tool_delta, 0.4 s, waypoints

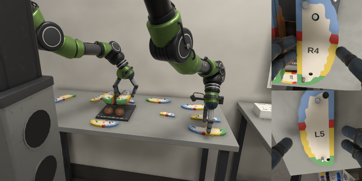R 313 413 766, 0 100 1, 26 -1 96, 73, tips 0 -46 145, 12 44 147, -12 45 147. L -54 350 984, -1 100 0, 98 1 -20, 57, tips 0 37 145, 12 -37 146, -12 -37 147. Base. Camera 452, 0 32 95, 100 0 0

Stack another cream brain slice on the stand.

R500500524500500500488t500507500i500493500m500494500 L501493473500501507510t500505500i500495500m500495500 B500500500
